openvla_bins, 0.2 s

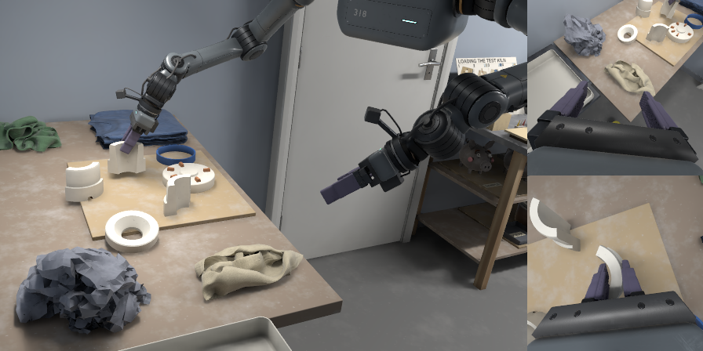R -409 -86 1598, -55 80 21, -30 -43 85, 26. L 141 24 1020, -76 45 47, 42 -21 88, 94. Base. Camera 735, 9 -90 -42

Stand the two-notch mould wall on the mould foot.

149 112 127 130 107 118 0 128 128 128 128 128 128 255 128 128 128
